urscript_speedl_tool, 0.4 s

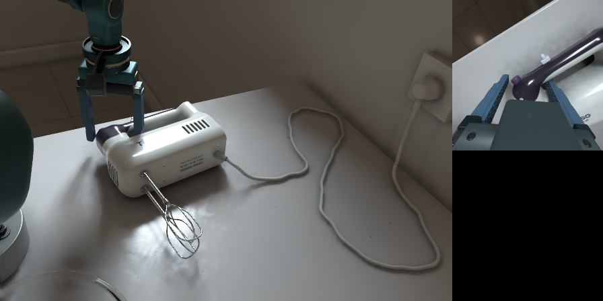R -146 495 611, 0 100 0, 100 0 -9, 70. Camera 534, 6 64 77, 100 -9 0

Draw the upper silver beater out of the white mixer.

speedl(in_tool([0.002, 0.002, -0.088, 0.00, 0.00, 0.00]), a=5)
rq_move(32)
